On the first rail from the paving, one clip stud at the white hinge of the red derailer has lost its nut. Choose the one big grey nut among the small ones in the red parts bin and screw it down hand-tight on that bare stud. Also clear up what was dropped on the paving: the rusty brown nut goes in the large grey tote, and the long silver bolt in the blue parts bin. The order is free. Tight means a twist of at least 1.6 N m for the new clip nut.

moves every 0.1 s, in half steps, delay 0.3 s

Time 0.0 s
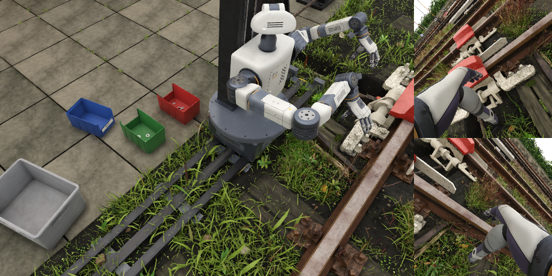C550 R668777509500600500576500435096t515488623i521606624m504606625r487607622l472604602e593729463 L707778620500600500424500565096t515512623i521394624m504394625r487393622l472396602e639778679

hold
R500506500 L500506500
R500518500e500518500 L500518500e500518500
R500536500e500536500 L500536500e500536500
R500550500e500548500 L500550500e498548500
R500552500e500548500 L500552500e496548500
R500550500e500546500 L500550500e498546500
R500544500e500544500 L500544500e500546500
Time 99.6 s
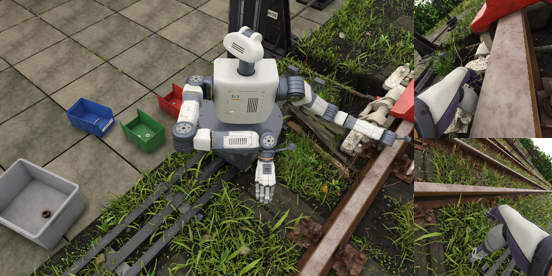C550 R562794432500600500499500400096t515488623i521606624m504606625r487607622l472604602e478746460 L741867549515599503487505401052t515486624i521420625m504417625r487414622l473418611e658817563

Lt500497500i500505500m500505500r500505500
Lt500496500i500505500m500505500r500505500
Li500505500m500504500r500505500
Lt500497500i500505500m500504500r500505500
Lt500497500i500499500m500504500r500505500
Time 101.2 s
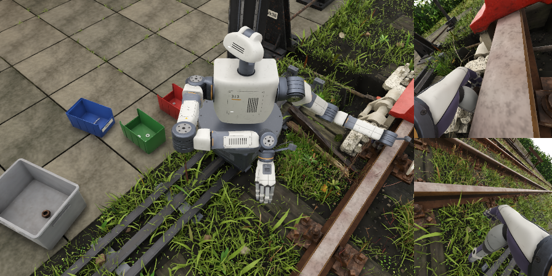C550 R562794432500600500499500400096t515488623i521606624m504606625r487607622l472604602e478746460 L741867549515599503486505401028t515474624i522433625m504428625r487434622l472413610e658817563

L500500494500520500500
L498500488500530502500
L499500484500534500500i500524491m501518494l500499500
L499500480498534500500
L499500476498536500500t502463482i499525490m501520493r501503499
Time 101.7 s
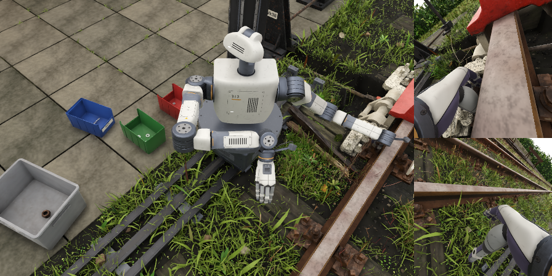C550 R562794432500600500500500400096t515488623i521606624m504606625r487607622l472604602e478746460 L741867548515599502474506404026t516472623i520433626m504428626r487436622l472413610e656817566

L499500472496538498500t500466483m502522492r502504499e489494532
L499500468494538498500
L497498466492540498500t500467483i495525490m503519495r502502499
L494498462492542498500
L492498458492542498500
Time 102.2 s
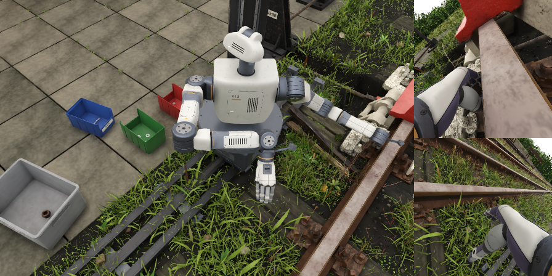C550 R562794432500600500500500400096t515488623i521606624m504606625r487607622l472604602e478746460 L739867547514599501449508414022t522465622i525432626m502424626r486435622l472413610e653816575

L492500458492544498500
L492500458490544500500t496476486i496534489m505524494
L492498458490546500500
L492498456488546498500e489484534
L492498454486546499500t494481489
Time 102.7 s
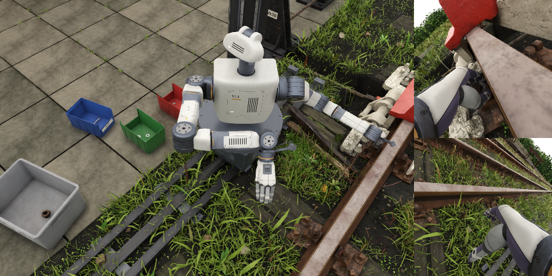C550 R562794432500600500500500400096t515488623i521606624m504606625r487607622l472604602e478746460 L737867546513599498427508433020t526455619i524421627m498419626r485434622l471413610e648815583

L490500454484548499500
L490500452482550499500
L488500450480552499500
L486500449478552499500
L484500445478552499500
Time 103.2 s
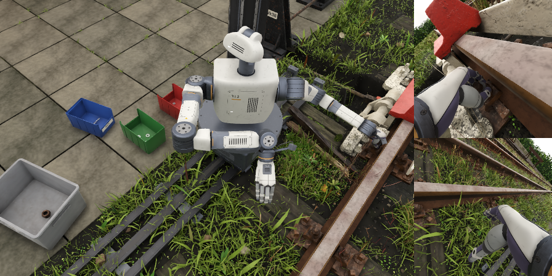C550 R562794432500600500500500400096t515488623i521606624m504606625r487607622l472604602e478746460 L736867547512599493411508456018t530451617i522417627m496420626r485437621l471413610e644810593

L482500445478554499500e487486523
L478500443476556501500e487490519
L502502498502488500500t489488492e508504492
L500502500500500500500e500500500
hold
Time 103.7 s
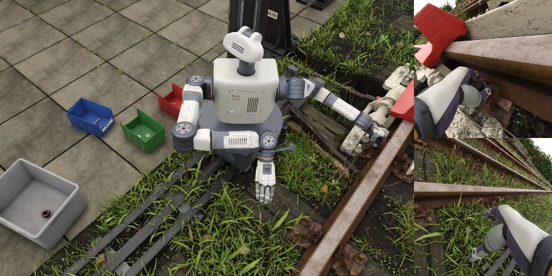C550 R562794432500600500500500400096t515488623i521606624m504606625r487607622l472604602e478746460 L734867548509598484402507484017t533448616i520412627m494420625r487439621l472413610e639807600

hold
hold
L492502488
L492502490
L494502492
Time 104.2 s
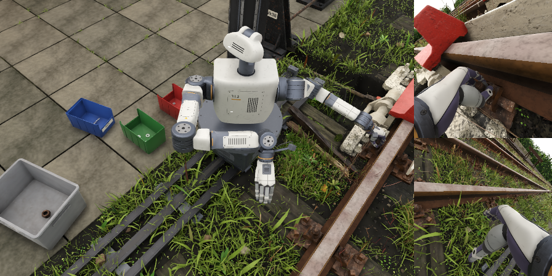C550 R562794432500600500499500400096t515488623i521606624m504606625r487607622l472604602e478746460 L736867549510599487402508481016t536453617i522418627m497425626r488438621l472413610e640807599

L496502494
L496502494
L498502494t485482490
L498502494
L498502496t485479489i497540487m506519494r500502501
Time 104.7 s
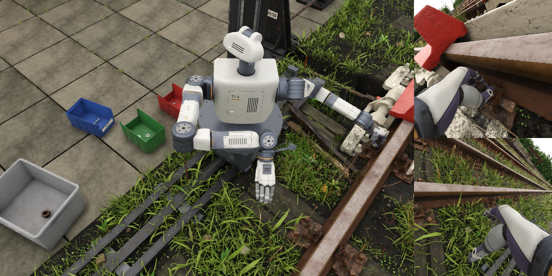C550 R562794432500600500499500400096t515488623i521606624m504606625r487607622l472604602e478746460 L736867549510599486402507481016t537454617i522420627m498427626r488438621l472413610e640807599

Lt486482492i498531492m506515495r500500501
Lt483501502i501519496m506504498r500489501l500498499
Lt479527507i504501499m506491499r500482501
Lt479536507i502492499m504487500r499478500l500497499
Lt478535503i502491499m504485500r500484499l500495499
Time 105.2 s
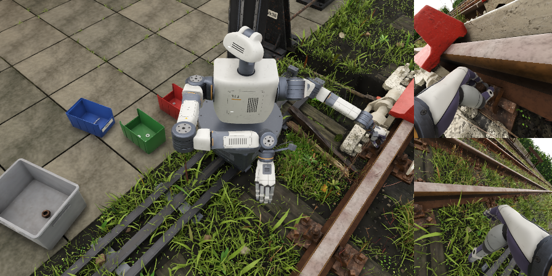C550 R562794432500600500499500400096t515488623i521606624m504606625r487607622l472604602e478746460 L737867550510599486402507482016t538457618i518422627m499429626r487437622l472413610e640806599

Lt492517500i503493499m503489499r500491499
Lt497504499i501497499m502496499l500499499
L500500500t500498500i500501500m501500500l500501500
Lm499502500
hold
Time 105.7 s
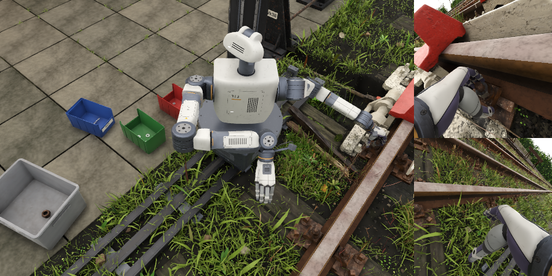C550 R562794432500600500499500400096t515488623i521606624m504606625r487607622l472604602e478746460 L736867549509598484402507484068t514495624i522412625m505411625r487414622l472410609e640806600

hold
Lm500501500
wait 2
L500494500
L500482500e496502500
L500472500e492508498
L500470500e492508498
L500464500e494506500
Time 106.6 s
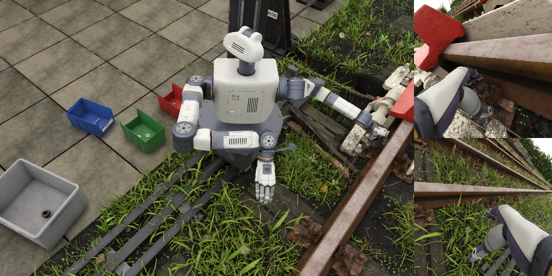C550 R562794432500600500499500400096t515488623i521606624m504606625r487607622l472604602e478745460 L736867549509598484402507484064t515493624i521414625m504414625r487414622l472411609e640806600

L502456500e494508498
L500454500e496506498
L500458502e498504498
L500472502e498506496
hold
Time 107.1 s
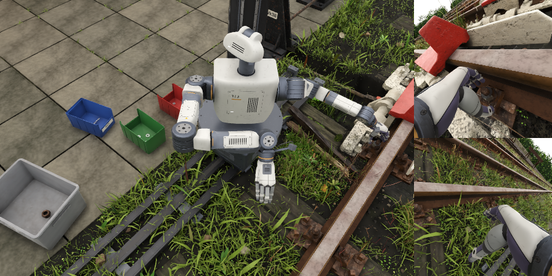C550 R562794432500600500499500400096t515488623i521606624m504606625r487607622l472604602e478746460 L736857549509598484402507484064t515493624i521414625m504414625r487414622l472411609e638808600

L500498500
hold
hold
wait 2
L500500502
hold
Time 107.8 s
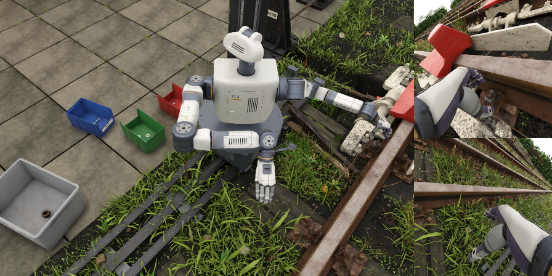C550 R562794432500600500499500400096t515488623i521606624m504606625r487607622l472604602e478746460 L736852549509598484402507484064t515493624i521414625m504414625r487414622l472411609e638809599

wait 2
L502500500500492500500t500501500i500499500m500499500r500498500l500499500
L502502500500482502500
L504502498500474502500
L504504498500466500500
L504504498500462500500
L504504498500460502500
L506504498500460502500
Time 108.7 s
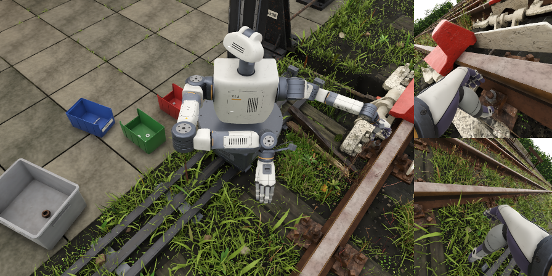C550 R562794432500600500499500400096t515488623i521606624m504606625r487607622l472604602e478746460 L737852549510598485405506470066t515494624i521413625m504413625r487412622l472410609e639812595

L504506498502460502500
L504506498502460502500
L506504498500460502500e524508461
L506506500500462502500
L504504498500462502500
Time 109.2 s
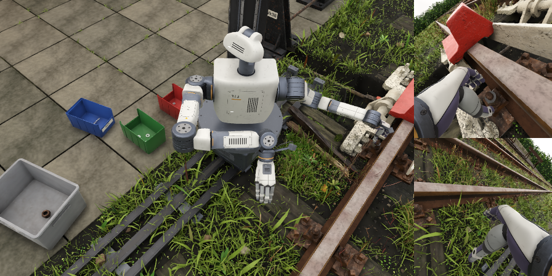C550 R562794432500600500499500400096t515488623i521606624m504606625r487607622l472604602e478746460 L738854549514599490421505438066t515494624i521413625m504413625r487412622l472410609e643818584

L504504498500460502500
L506504498500460502500
L506506500502462502500
L504506500502464504500
L504504498500468502500
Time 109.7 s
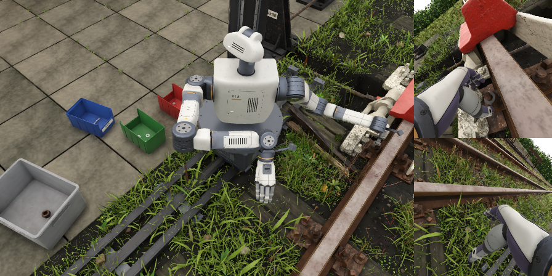C550 R562794432500600500499500400096t515488623i521606624m504606625r487607622l472604602e478746460 L739855549515599494448503415066t515494624i521413625m504413625r487412622l472410609e649820573

L504502498500476502500e519492475
L502500500500486500500
L500500500
hold
hold
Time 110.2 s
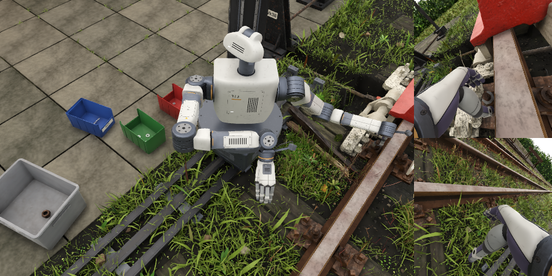C550 R562794432500600500499500400096t515488623i521606624m504606625r487607622l472604602e478746460 L741856549514599499473503404066t515494624i521413625m504413625r487412622l472410609e654819565

hold
L500520500t500495500i500505500m500505500r500505500l500505500
L500540500
L500550500i500505500m500505500r500505500l500505500
L500544498t500496500i500505500m500505500r500505500l500505500
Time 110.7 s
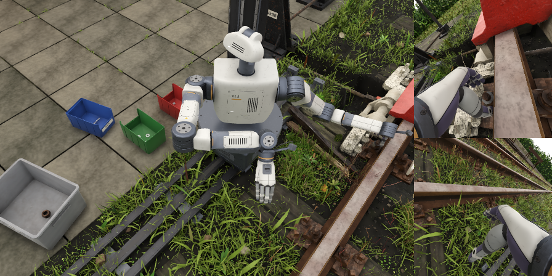C550 R562794432500600500499500400096t515488623i521606624m504606625r487607622l472604602e478746460 L740857549515599499474503404064t515493624i521414625m504414625r487413622l472412609e654819565

L500532498t500496500i500505500m500505500r500505500l500505500
L500522500t500496500i500505500m500505500r500505500l500505500
L500510500t500496500i500505500m500505500r500505500l500505500
Lt500496500i500505500m500505500r500505500l500505500
Lt500496500i500505500m500505500r500505500l500505500
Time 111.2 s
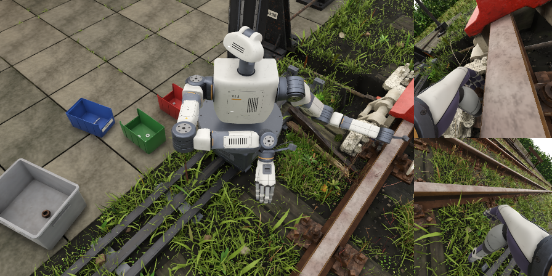C550 R562794432500600500499500400096t515488623i521606624m504606625r487607622l472604602e478746460 L741867549515599499474503404048t515486624i521422625m504422625r487421622l472421609e652821563

Lt500496500i500505500m500505500r500505500l500505500
Lt500496500i500505500m500499500r500505500l500505500
Lt500495500i500500499m500499500r500505500l500505500
Lt500495500i500499500r500505500l500505500
Lt500495500r500505500l500505500
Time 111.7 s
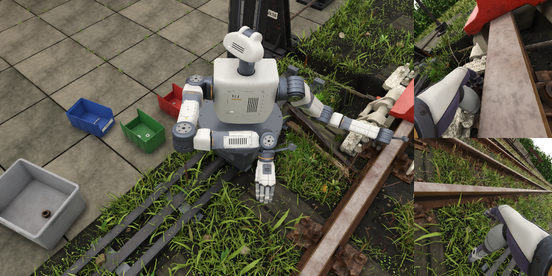C550 R562794432500600500499500400096t515488623i521606624m504606625r487607622l472604602e478746460 L740867549515599499474503404037t515480624i521429626m504427625r487429622l472429609e652821563

Lt500495500r500505500l500505500
Lt501492498i500505499m500503499r500498500l500497500
Lt502477493i499513497m500507498
L500500498500506500500t504465486i499520494m500511497
L500500492500520500500t505461482i499521493m501513496
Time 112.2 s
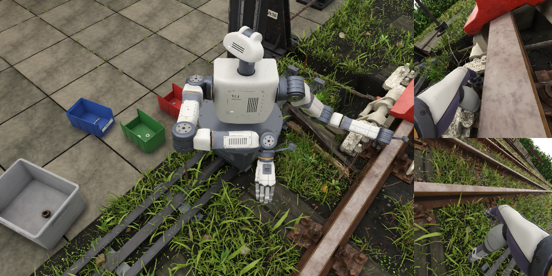C550 R562794432500600500499500400096t515488623i521606624m504606625r487607622l472604602e478746460 L740867548515599499474503404034t515475625i521427626m504426625r487436622l472435609e652821563

L500500488500530500500t506460481i499521493m501516495
L497498486500534500500t505462482m501518494r501501500e487498535
L497498484498534500500t504463482i498521493m501522493r501504499l500502500
L497496480496536498500t503465483i498522493m502523493r502505499
L497496476496536498500
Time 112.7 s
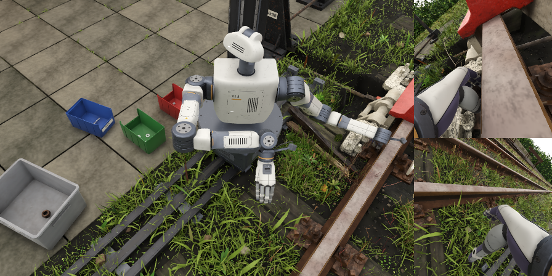C550 R562794432500600500499500400096t515488623i521606624m504606625r487607622l472604602e478746460 L740868547514599498457504410026t517468623i522432625m502423626r486431622l472431609e650821567

L495496472494538498500t499467483i498524491m504524492r502503499
L493496468494540498500t500466481i497524491m504520494r502502500
L491496464492540498500
L488496462492542498500t499471483
L488496462490542498500
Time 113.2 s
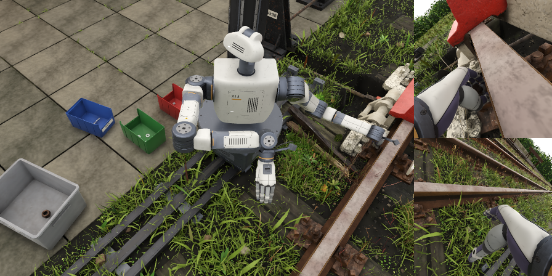C550 R562794432500600500500500400096t515488623i521606624m504606625r487607622l472604602e478746460 L738868546513599496434506425023t522461622i523426626m500419627r485432622l472432609e646821576

L488496462490544498500t497477486e485488537
L490496460488544498500e487484537
L490496460486546499500
L488496458482548497500t494482489
L488496456482540497500
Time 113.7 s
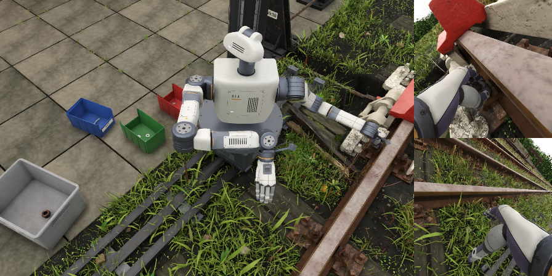C550 R562794432500600500500500400096t515488623i521606624m504606625r487607622l472604602e478745460 L736868546511599494416506446021t527452618i521417626m496414627r484432622l472432609e642818585

hold
hold
L494498452
hold
L492498452486520501500
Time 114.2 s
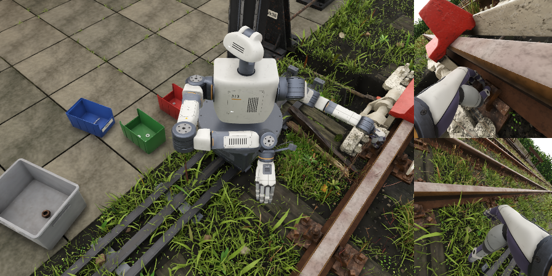C550 R562794432500600500499500400096t515488623i521606624m504606625r487607622l472604602e478745460 L735867546511599489408506461020t529449617i519414626m497414627r483434622l472432609e639816591

L490498452484530499500
L486498453480542499500
L484498451478550499500
L482498449476552499500
L480498449476552501500
L478498447476550501500t490488492i503543491
L478498445480538501500e507476518
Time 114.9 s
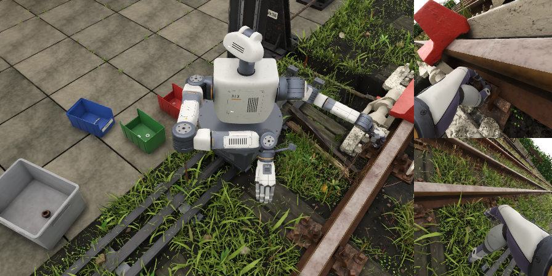C550 R562794432500600500500500400096t515488623i521606624m504606625r487607622l472604602e478745460 L735867547510598484403506478019t531447616i517412626m495415626r484437621l472433609e637811597

Lt491494496i500541491e504494504
L484500445t491496497
hold
Lt491497498
L486500453t494501501i496530494m506527496r506495501l502497500
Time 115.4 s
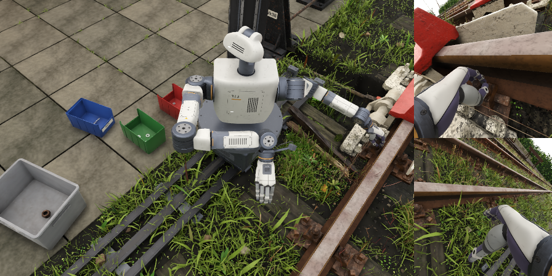C550 R562794432500600500499500400096t515488623i521606624m504606625r487607622l472604602e478746460 L733867547506597478400506496012t529440612i524417626m497409627r481437620l470433609e637807602

L491500464488514500500t491520510i497520497m507519498r505489502l502494501e502502498
L493500476492510500500t488541513i498504499m506510498r505482502l501483501e496512492
L495500486494508500500t488543513i497498499m506506498r504479502l502482500e494514492
L502502492496508500500t486551511i496499499m505507497r505479501l503488499e500506494
L514498491t493525501i494502499m504511497r504478502l503494499
L520496493494506500500t497510500i495505500m504512498r504479501l503497500
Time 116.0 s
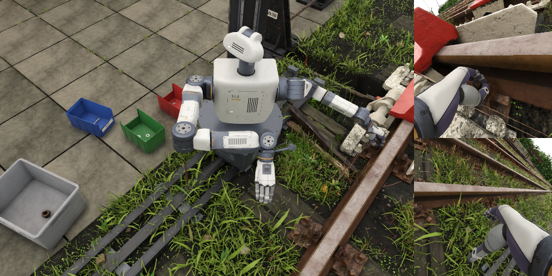C550 R561794432500600500499500400096t515488623i521606624m504606625r487607622l472604602e478746460 L733867548505597477400505496033t525459620i525414626m500407627r482434620l469423611e635809601

L516496501494504500500m503510499r505487499l502497500
L514490503494502500500i501500500m502508499r502498500
L508480504m500505500r500504500e502496502
L506466502498498500500r499507500e496508496
L506456500500494500500m499497501r499504500e496510494
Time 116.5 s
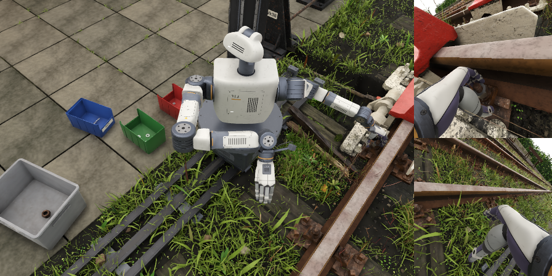C550 R562794432500600500499500400096t515488623i521606624m504606625r487607622l472604602e478746460 L736866548505596474400505499061t515493624i520415625m505417624r489407621l472412610e638807600

L506462500502486500500m499495501e500510492
L504478500504476502500m499495501e499516484
L502492500504468504500e501524476
L502496500504464504500
L502496498504464502500
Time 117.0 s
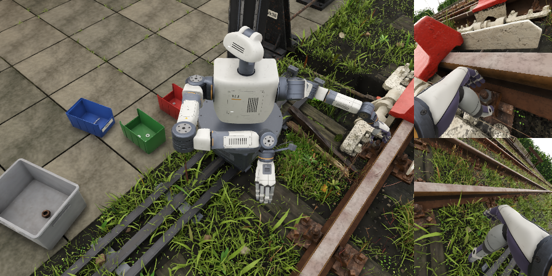C550 R562794432500600500499500400096t515488623i521606624m504606625r487607622l472604602e478746460 L738858548506596474400504492061t515492624i521415625m505417625r488414621l473412609e637810598

L502498498504464502500
L502498500504464504500
L502496498504464504500
L502496498506464504500
L502496498506464502500
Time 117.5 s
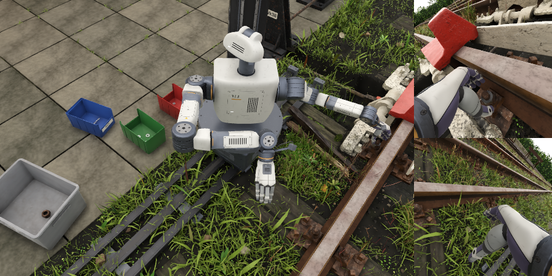C550 R562794432500600500499500400096t515488623i521606624m504606625r487607622l472604602e478746460 L739857548511597480408502461062t515492624i521415625m504415625r488414621l473412609e639816590

L502498500506464502500
L504498498504466504500e525504467
L504498500504468504500
L502496500504472504500
L500498498504476502500
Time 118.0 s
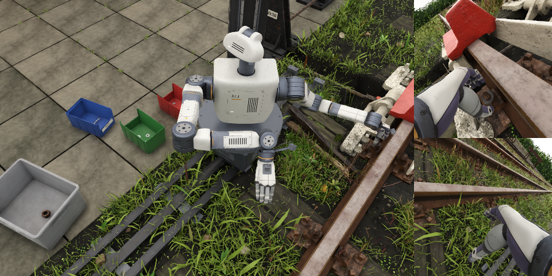C550 R562794432500600500499500400096t515488623i521606624m504606625r487607622l472604602e478746460 L739856549514598488425503434062t515492624i521415625m504415625r488414621l473412609e644819581

L502498498502482502500
L502500500502488502500
hold
L500500500500498500500
hold
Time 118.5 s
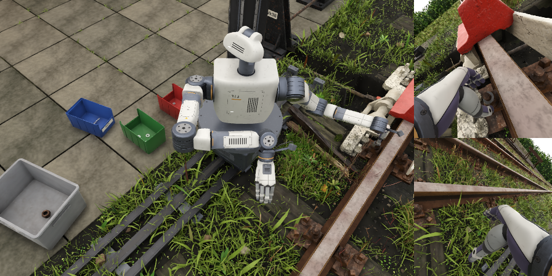C550 R562794432500600500499500400096t515488623i521606624m504606625r487607622l472604602e478746460 L740855549514599494441503419062t515492624i521415625m504415625r488414621l473412609e648820575

hold
L500522500502500498500t500495500i500506500m500505500r500505500l500502500
L500542500504498498500
L498552500504498500500t500495500i500506500m500505500r500505500l500502499
L500544500t500496500i500505500m500505500r500505500l499503499e498504494
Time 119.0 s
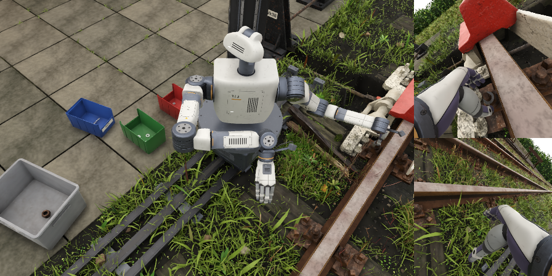C550 R562794432500600500499500400096t515488623i521606624m504606625r487607622l472604602e478746460 L740855549514599494443503418062t515492624i521415625m504415625r488414621l473412610e648820575

L500534498t500496500i500505500m500505500r500505500l499504500
L500522500t500496500i500505500m500505500r500505500l500505500
L500512500t500496500i500504500m500505500r500505500l500506500
Lt500496500i500504500m500505500r500505500l500505500
L500500500t500496500i500504500m500505500r500505500l500505500
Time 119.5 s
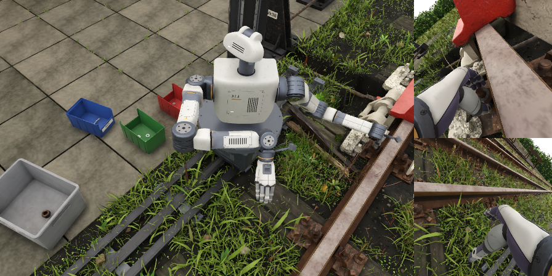C550 R562794432500600500499500400096t515488623i521606624m504606625r487607622l472604602e478745460 L740866549514599496444505418045t515485624i521424625m504424625r488423621l472418609e647822573

Lt500496500i500504500m500505500r500505500l500506500
Lt500496500i500504500m500500499r500505500l500505500
Lt500495500i500504500m500500499r500505500l500505500
Lt500499500i500499500m500501500r500504500l500506500
Lt500495499i500501500m500504500
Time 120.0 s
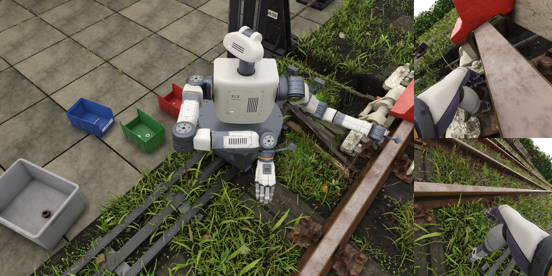C550 R562794432500600500499500400096t515488623i521606624m504606625r487607622l472604602e478746460 L740867549515599496444505418034t515479624i521431625m504429626r488430621l472427609e647822573

Lt501491498i500504499m500505499
Li500505499
Lt500490498i500506499m500506499r500502500l500502500
L500500500500508500500
L500500500500522500500t500490498
